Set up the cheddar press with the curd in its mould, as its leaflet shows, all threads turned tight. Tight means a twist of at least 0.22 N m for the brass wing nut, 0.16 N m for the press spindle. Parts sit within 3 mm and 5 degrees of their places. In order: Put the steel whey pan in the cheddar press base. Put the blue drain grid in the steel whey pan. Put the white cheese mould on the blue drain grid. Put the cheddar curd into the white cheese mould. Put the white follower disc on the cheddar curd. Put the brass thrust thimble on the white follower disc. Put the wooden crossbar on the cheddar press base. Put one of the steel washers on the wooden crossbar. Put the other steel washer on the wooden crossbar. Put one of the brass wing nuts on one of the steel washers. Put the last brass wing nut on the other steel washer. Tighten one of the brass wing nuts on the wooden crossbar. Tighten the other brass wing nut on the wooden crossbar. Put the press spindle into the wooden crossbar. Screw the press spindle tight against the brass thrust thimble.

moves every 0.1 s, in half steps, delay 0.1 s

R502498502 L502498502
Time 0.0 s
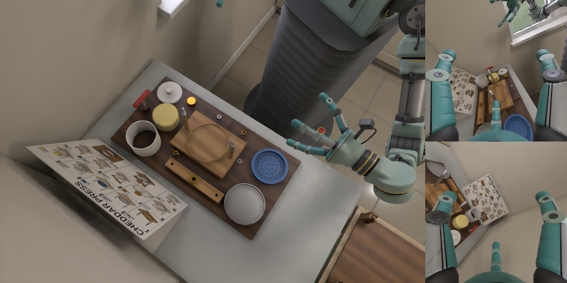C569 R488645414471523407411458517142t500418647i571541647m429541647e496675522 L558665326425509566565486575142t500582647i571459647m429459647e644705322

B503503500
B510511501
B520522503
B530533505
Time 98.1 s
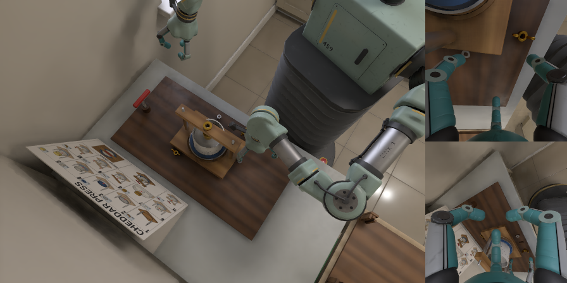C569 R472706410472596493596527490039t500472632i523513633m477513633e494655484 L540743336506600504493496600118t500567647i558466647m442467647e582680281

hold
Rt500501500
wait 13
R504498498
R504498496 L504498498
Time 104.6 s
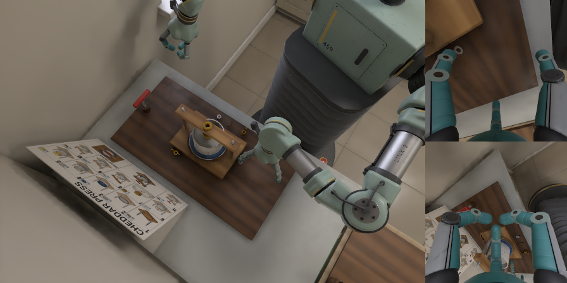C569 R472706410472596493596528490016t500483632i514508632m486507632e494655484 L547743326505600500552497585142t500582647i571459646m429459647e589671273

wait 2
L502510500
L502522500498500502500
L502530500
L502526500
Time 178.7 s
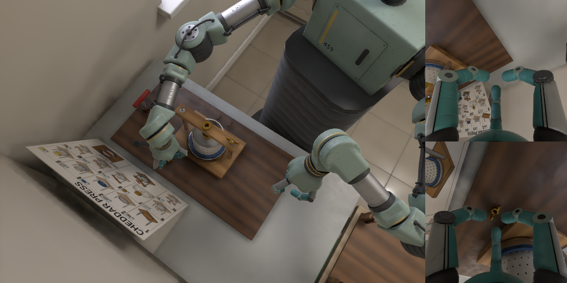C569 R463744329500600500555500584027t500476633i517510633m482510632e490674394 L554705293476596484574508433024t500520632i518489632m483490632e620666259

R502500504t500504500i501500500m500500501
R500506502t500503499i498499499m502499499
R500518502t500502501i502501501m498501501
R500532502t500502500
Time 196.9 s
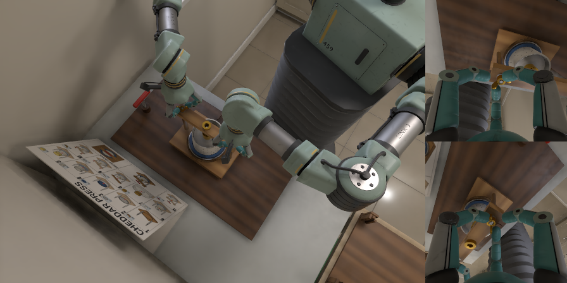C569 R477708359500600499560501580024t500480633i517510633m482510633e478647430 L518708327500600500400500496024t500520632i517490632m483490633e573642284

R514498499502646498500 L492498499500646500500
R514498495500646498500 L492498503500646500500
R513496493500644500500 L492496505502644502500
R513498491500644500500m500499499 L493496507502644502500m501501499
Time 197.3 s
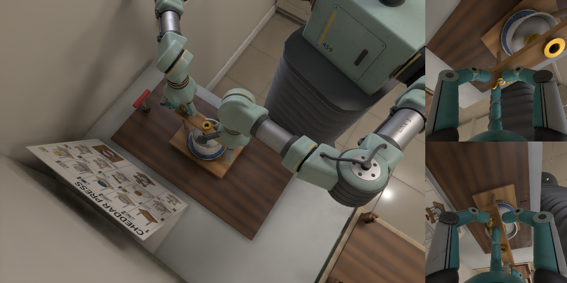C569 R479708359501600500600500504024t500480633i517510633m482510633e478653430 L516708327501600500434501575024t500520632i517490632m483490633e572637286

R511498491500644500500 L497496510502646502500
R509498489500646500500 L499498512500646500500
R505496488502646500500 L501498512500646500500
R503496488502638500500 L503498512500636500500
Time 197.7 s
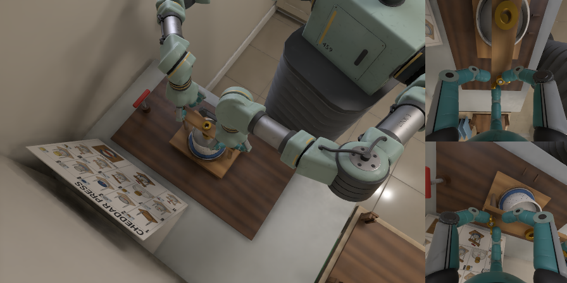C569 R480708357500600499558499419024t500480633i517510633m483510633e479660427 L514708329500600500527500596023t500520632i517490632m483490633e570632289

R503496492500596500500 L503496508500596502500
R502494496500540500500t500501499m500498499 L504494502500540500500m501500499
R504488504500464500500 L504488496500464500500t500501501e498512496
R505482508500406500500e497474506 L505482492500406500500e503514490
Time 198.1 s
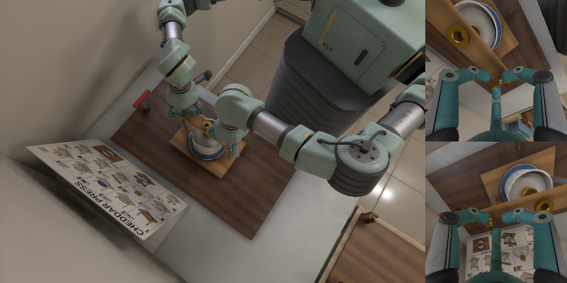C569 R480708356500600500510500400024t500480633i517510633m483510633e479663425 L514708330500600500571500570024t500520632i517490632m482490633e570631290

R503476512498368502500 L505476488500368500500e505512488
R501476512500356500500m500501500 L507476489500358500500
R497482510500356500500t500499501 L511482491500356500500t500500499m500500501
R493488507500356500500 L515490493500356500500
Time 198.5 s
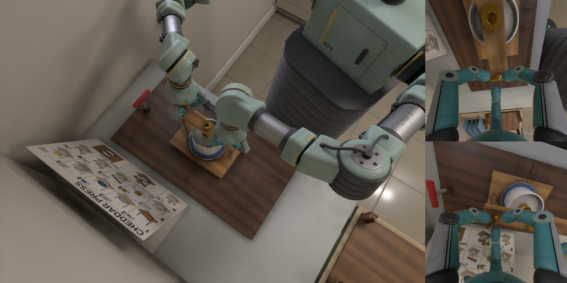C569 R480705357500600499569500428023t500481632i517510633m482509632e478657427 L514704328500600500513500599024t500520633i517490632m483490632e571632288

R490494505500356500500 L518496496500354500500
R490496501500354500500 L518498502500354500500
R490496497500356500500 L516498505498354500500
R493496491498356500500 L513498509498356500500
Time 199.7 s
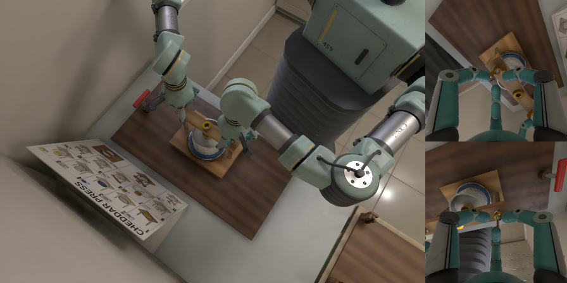C569 R478703355500600500473500596024t500480633i517510633m483510632e479639426 L516703331500600500443500418024t500520632i517490632m483490633e571645286

R515500507500356500500 L493500491500356500500
R511504509500356500500 L497506490500356500500
R507516513500356500500 L501516488500356500500e500556502
R505524512500364500500 L503526488500362500500
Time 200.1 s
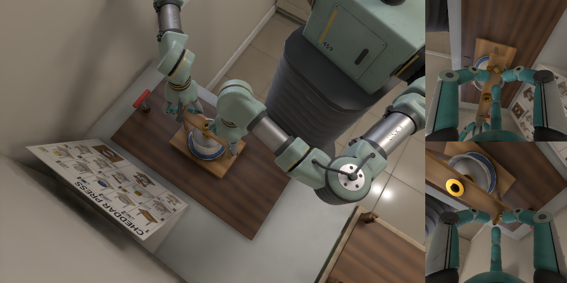C569 R480704356500600500404500529024t500480633i517510633m483510632e479635426 L514704330500600500537500407024t500520632i517490632m483490633e570653287

R503520508500404500500 L505522492500404500500
L504510496500452500500
R504500500500486500500
hold
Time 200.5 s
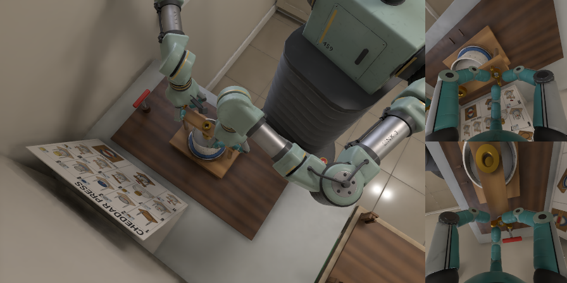C569 R480708357500600500403500477024t500480633i517510633m483510632e479635427 L514708328500600500579500439024t500520632i517490632m483490633e570659287

L504498500500500500500
R504496500500508500500 L504498500500508500500
R502498496500550500500 L502498504500550500500
R503498492500598500500e497526488 L501498508500596500500
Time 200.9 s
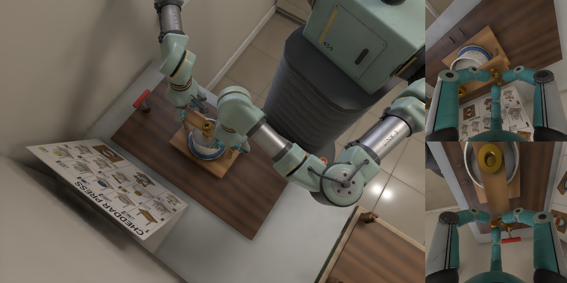C569 R480708358500600500403500477024t500480633i517510633m483510632e479635427 L514708328500600500579500439024t500520632i517490632m483490633e570659287

R501498488500632500500 L501496510500632502500
R499496488500642500500 L505498512500642500500
R497496490500644500500 L507496511500644500500
R495496492500644500500i500501500 L511498511500644500500
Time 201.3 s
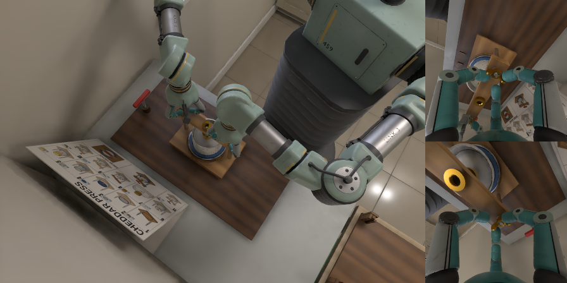C569 R480708356500600500410500543024t500480633i517509633m483510632e479639426 L514708330500600500523500403024t500520632i517490632m483490633e570653287

R493498493500646500500i500502500 L513498509502644500500t500499500
R492498497500646500500m501499500 L513498507502646500500
R492498499500646500500 L516496503502646500500
R492496503500644500500i500503501m501499501 L516498501500646502500e506478495
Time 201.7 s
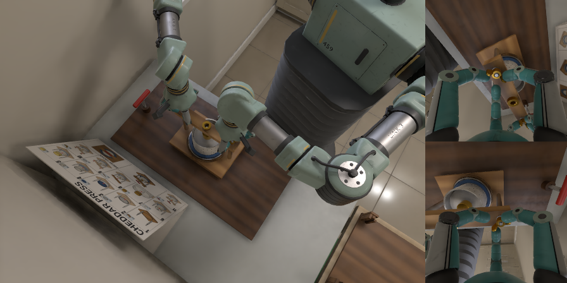C569 R478708354500600500476501597024t500480633i517509632m482510632e479643425 L516708331501600500440500420024t500521633i517490632m483490633e570647287

R492498505500644500500 L516496499500644502500
R491498507500644500500 L514498495500644500500t500498500
R495498510502646500500 L513496493500644500500
R497498510502646500500 L513498491500644500500
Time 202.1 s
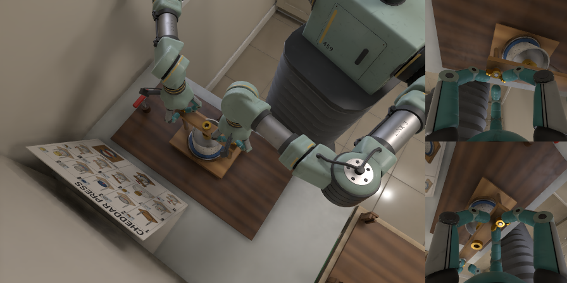C569 R476708355500600499560500580024t500480633i517509633m482510633e478647426 L518708331500600500400500496024t500521633i517490632m483490633e571642286

R499498510502646500500i500503500m501499499 L511498491500644500500i501501501
R501498512500644500500 L509498489500646500500
R505496512500644500500 L505498488502646500500
R507498513500644500500m501499499 L503498488502646500500i500501500
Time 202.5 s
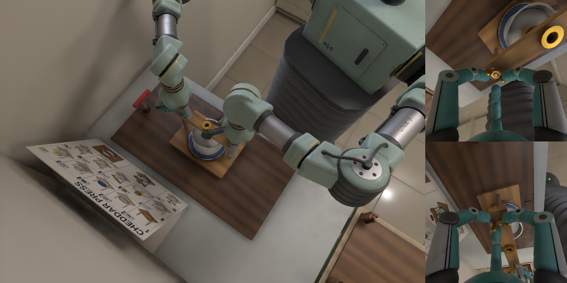C569 R475708357500600500600500504025t500480633i517511633m483510633e478652427 L519708330500600500434500575024t500520633i518490633m483490633e572636286

R509496511500644500500e502538498 L499498488500644500500t500499499
R511498509500644500500i499501500e504544498 L497498490500644502500
R513498507500646500500i499500500m501499498 L495498492500644502500e497492506
R514498505500638500500m501498498 L495496494500638500500i500501499
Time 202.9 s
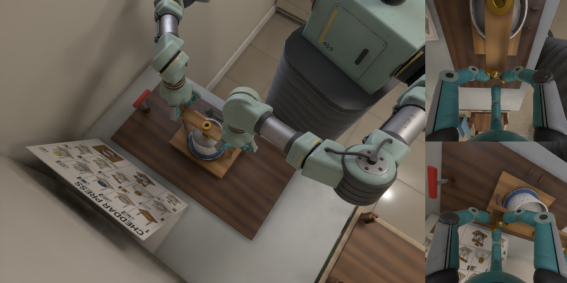C569 R476708359500600499558499419025t500480633i517512633m483511633e479660429 L518708327500600500527500596023t500519633i517490633m483490633e573631286

R512496503502596500500 L496498496500596500500t500500499
R506492501502540500500i499499500 L500492498500542500500i500502499
R500488498500464500500 L506488503500464500500
R496482498500406500500m501497499 L512482505500406500500
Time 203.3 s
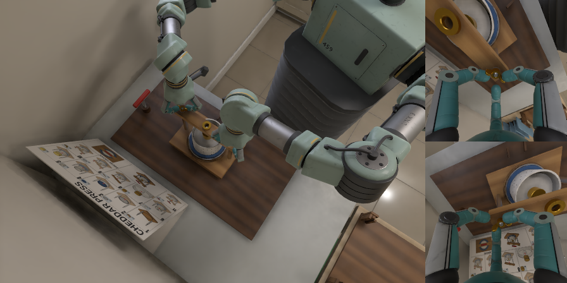C569 R478708359500600500510500400025t500480633i517511633m483511632e479664428 L517708327500600500571500570024t500520632i517490633m483490633e573631287

R494476496500368500500 L513478507500368500500
R495474494500358500500m500500501 L511476509500358500500t500500501i500499500
R497480490500356500500i501500500m500501501 L507482511500356500500
R501488486498356500500 L503490512500356500500
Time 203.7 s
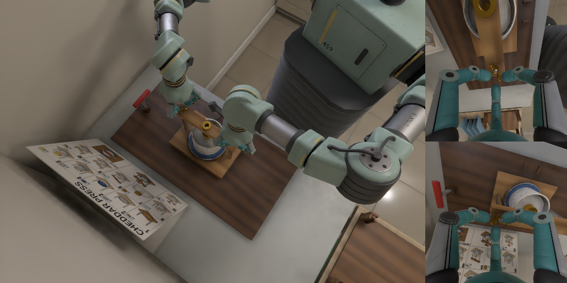C569 R476704359500600500577500436023t500480633i517510633m483509632e478654428 L519704328500600500502500600023t500520632i517491632m483490633e573631286

R505496486498354500500 L499496512500354500500e490530501
R509498487498354500500 L495498512500354500500
R513498491500356502500 L491498507500354500500
R515496493500356502500 L492498505500356500500
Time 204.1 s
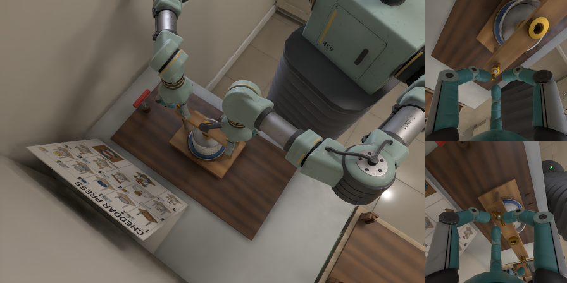C569 R476704356501600500600499508024t500480633i517510633m483509632e478650427 L518704330500600500431500572023t500520633i517490632m483490633e572634286

R516496499500356502500 L492498499500356500500
R516496503500354500500 L492496495500356500500
R513496507500356500500 L495498492498356500500
R511496511500356500500 L497496490500356500500
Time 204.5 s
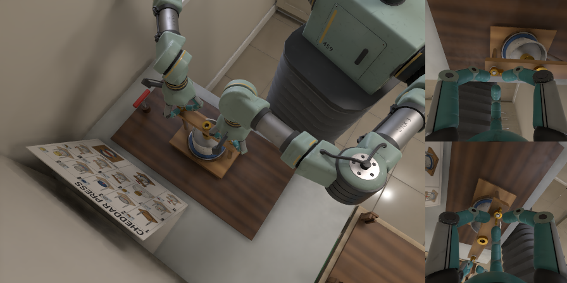C569 R478704356500600500557500582024t500480633i518510633m483509632e478644427 L516704330500600501400500493023t500520633i517490632m483490633e571638286

R507498513500356500500 L501498488500354500500
R503496514500354500500 L505498486500354500500
R497496514500356500500 L511498487500356500500e505540490
R495496512498356500500 L515498489500356498500
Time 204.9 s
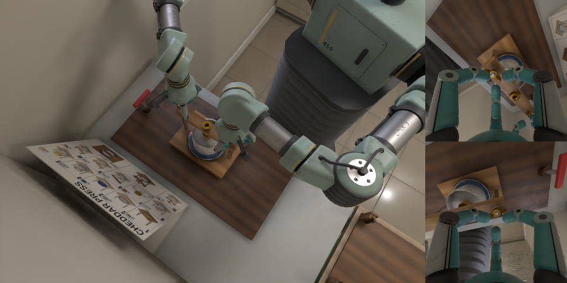C569 R479704358500600500472500596024t500480633i518510633m483509632e479640428 L515703328500600500443500418023t500520633i517490632m483490633e571642285

R493500507498356500500 L516502495500356500500
R492506501500354500500 L516506499500354500500
R490516497500354502500 L516518505500356500500
R492524495500364500500 L514524505500364498500
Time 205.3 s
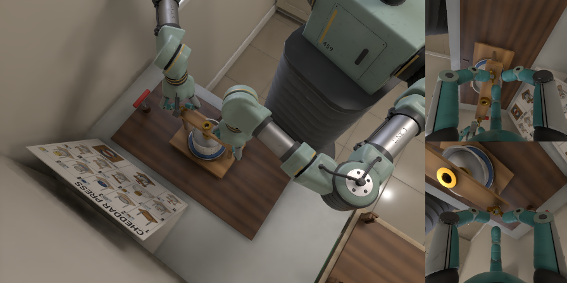C569 R478704359500600499408500540024t500480633i518510633m483509632e479636430 L517704327500600500527500404023t500520633i517490632m483490633e573650284

R496520496500404500500 L510522505500404498500
hold
hold
hold
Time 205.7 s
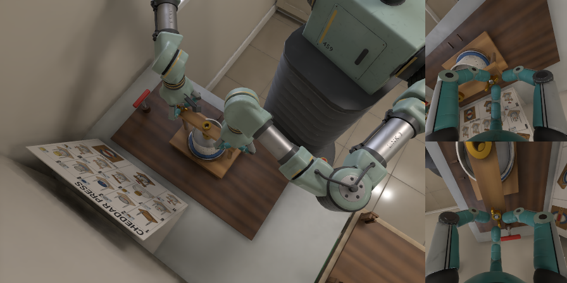C569 R476708359500600500403500477024t500480633i518510633m483509632e479636428 L518708328501600501579500439023t500520633i517490632m483490633e573657284

hold
R508498503500548500500 L500496496500548502500
R510498505500598500500 L497496494500598502500
R514498505500636500500 L493496493500636500500
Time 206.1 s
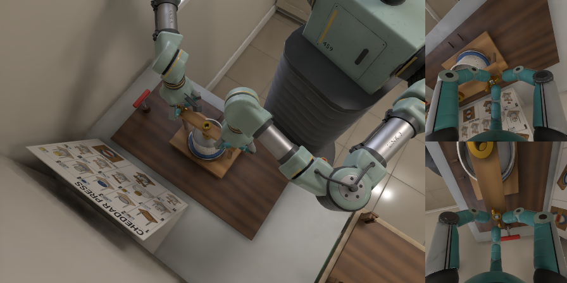C569 R476708359500600500402500482024t500480633i518510633m483509632e479636428 L518708328500600500576500435023t500520633i517490632m483490633e573657284

R514498503500644500500e496530500 L492498495500644500500
R516498499500644500500 L490498499500644500500
R516498497500646500500 L492498501500644502500m500499500
R514496495500646500500 L492498505500644500500
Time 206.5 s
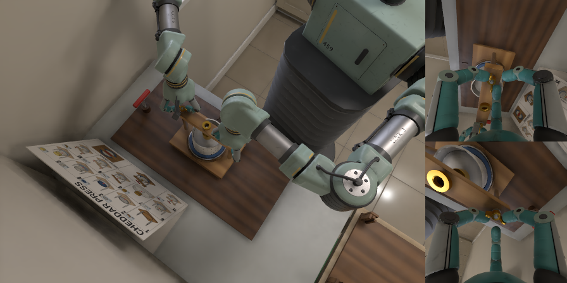C569 R478708359500600499428501570024t500480633i518510633m483509632e478641430 L516708327501600500491500400024t500520633i518490632m483491633e572648284

R513498493500646500500t500500499i498500499 L494498505500646500500
R511498491500644500500 L495498508500646500500m500498500e491480511
R509498489502644500500t500501499 L497498510502646502500i499501500m500497500
R505496488500644500500 L499496512502644502500
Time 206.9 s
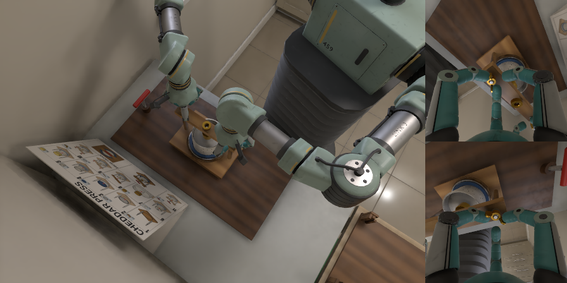C569 R480708358500600499498501600024t500479633i518510633m483509632e478644429 L515708328501600500424500436024t500520633i518489632m483492632e571643286

R503496488500646500500 L501496512500644500500
R501498488500646500500i499499500 L505496512500644500500
R499498490500646500500i499499500 L507498513500646500500m499497500
R495498492500644500500 L509498511502646502500
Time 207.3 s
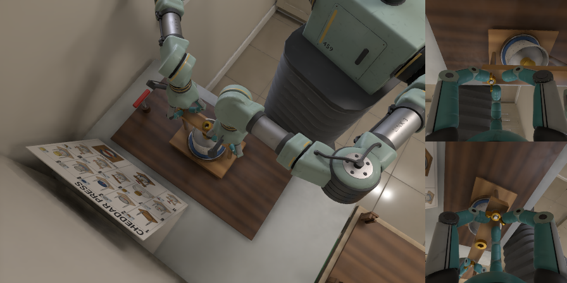C569 R480708356500600500576500565024t500480632i517510632m483509632e478649427 L514708330501600500402501518024t500520633i518490633m483490632e570639288

R495496494500644500500 L511498509502646502500m500497501
R492496495500644500500e503540488 L513498507500644500500m500498501
R492496497500646500500i501500500e503540488 L516498505500644500500
R492498501500646500500t500500501 L516496503500644500500
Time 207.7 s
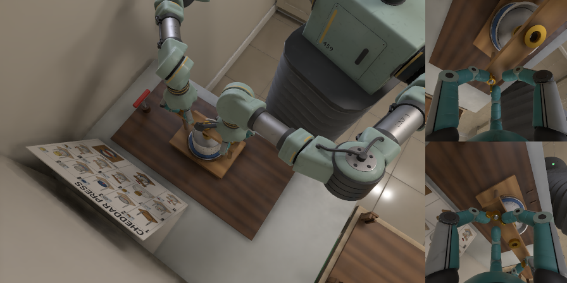C569 R479708354500600500599500483023t500480632i517510633m483509632e478654425 L515708331500600500452500588025t500520633i517490633m482489632e570635289

R492498503500646500500 L516498499502646500500
R494496505500644500500 L516496495502646500500i499502500m501500501
R496498506500636500500 L514496495500636500500m501500500
R497496506500596500500t500499500 L510496495500596502500
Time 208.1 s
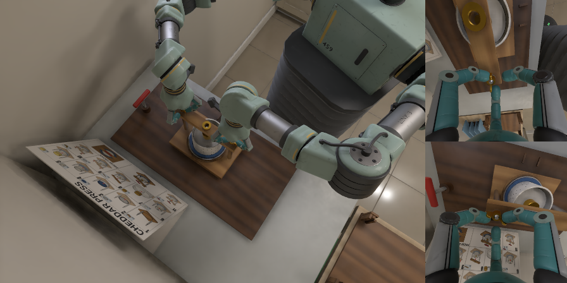C569 R476708355500600500548500413023t500481633i518510633m483509632e479660425 L517708332501600500538499593025t500520633i517489633m482489633e571631289

R502494502500540500500i499500500 L506494499500540502500i499502499
R506488499500464500500 L500490502500464500500
R510484495500406500500t500499500 L496484506500406500500m501500499
R513476493500368500500 L494478505500368500500
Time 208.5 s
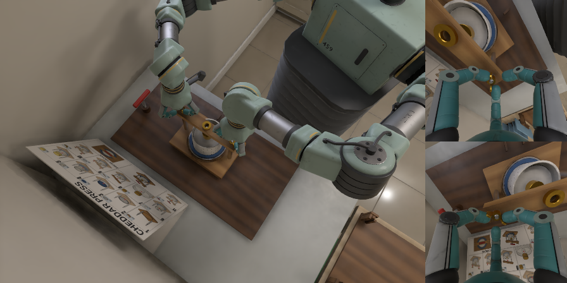C569 R476707355500600500523500403024t500480633i518510633m483509632e479661425 L518707331500600500561500579024t500520633i517491633m483489633e571629289

R514474495500358502500 L494476503500358500500i500499500m500501500e494514501
R514480499500356502500 L492480497500356500500
R516488505500356500500 L491488493500356500500
R513496509500354500500 L493496487500354500500
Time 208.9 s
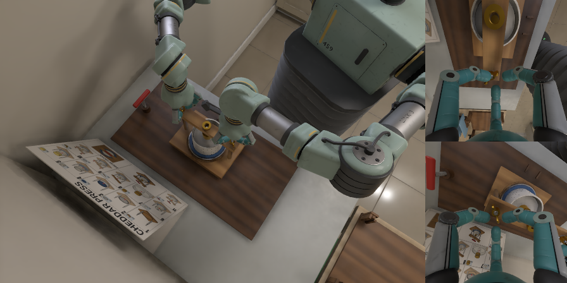C569 R478704355500600500583500445024t500480633i517510633m483509632e478654425 L516704332500600500491500600023t500520633i517491633m483490633e571630289

R511496513500354500500 L497498488500354500500
R507496513500356500500 L503498486500354500500
R503496512500356500500 L507496489500356500500
R499496512500356500500e501478508 L513498489500356500500
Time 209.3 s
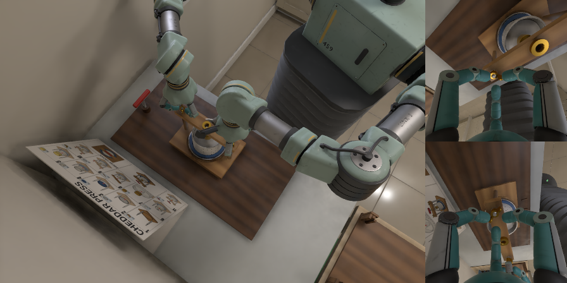C569 R479704356500600500595500530024t500480633i517510633m483509632e478648427 L515704330500600500417500556023t500520633i517490633m483490633e571634288

R495498510500356500500e501480508 L515498491498356500500
R492498505500356500500e502480504 L516500495498356500500
R490494501500356500500e501480494 L514496501500356500500
R490496497500354500500e501476494 L516498505500356500500e501532494
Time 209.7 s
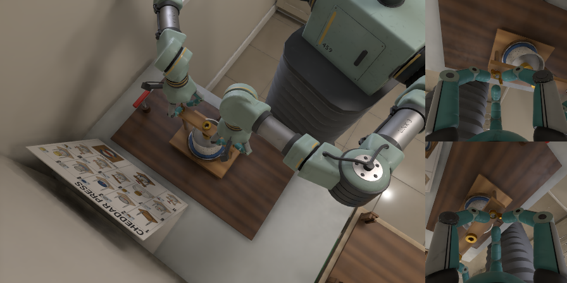C569 R478704358500600500538500593024t500480633i517510633m483509632e478644429 L517704328500600500404500471023t500520633i517490633m483490633e572638285

R493498493500354500500 L513498509500354500500e498538496
R495500488498354500500 L511500513500354500500e494542501
R497498486500356500500 L507498515500354500500e492538505
R501498486498356500500 L501500512500356500500e489540507
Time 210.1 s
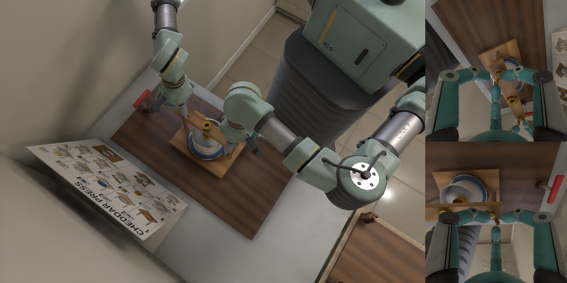C569 R476704357500600500442500582024t500480633i517510633m483509632e479639427 L519704330500600500472500404023t500520633i517490633m483490633e572645284

R507504489500356502500 L497506510500356498500
R511514491500354500500 L493516507500356500500
R513526493500362502500 L493526507500364500500
R510522497500404500500 L498522504500404500500
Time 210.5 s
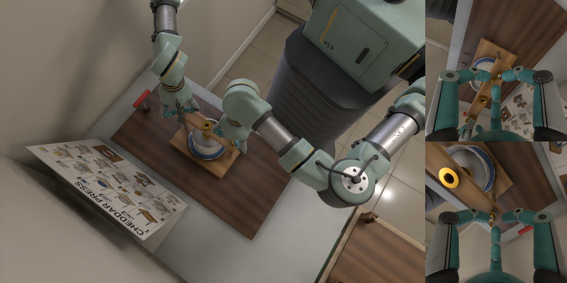C569 R476705355500600500402500518024t500480633i517510633m483509632e479636425 L518705331500600500547500412023t500520633i517490633m483490633e571650285

hold
L502500500500486500500
R504496500500498500500 L504498500
hold
